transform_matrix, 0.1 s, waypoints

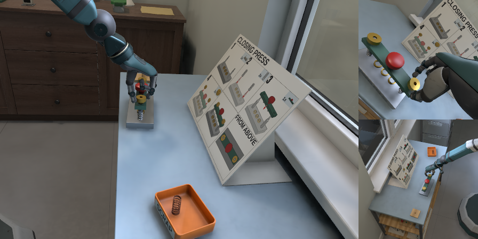R 629 -133 101, 0 0 -100, 97 -25 0, 18, tips 5 23 125, 25 68 125, 6 44 66. Camera 287 -837 502, 49 71 -51, 85 -51 10
matrix: 0.252 0.968 -0.001 0.629 0.968 -0.252 0.000 -0.133 0.000 -0.001 -1.000 0.101; gripper: 0.018; thumb: 0.005 0.023 0.125; index: 0.025 0.068 0.125; middle: 0.006 0.044 0.066

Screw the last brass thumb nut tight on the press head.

matrix: 0.267 0.964 -0.004 0.629 0.964 -0.267 0.003 -0.133 0.002 -0.004 -1.000 0.101; gripper: 0.001; thumb: 0.002 0.037 0.125; index: 0.029 0.055 0.124; middle: 0.006 0.044 0.068
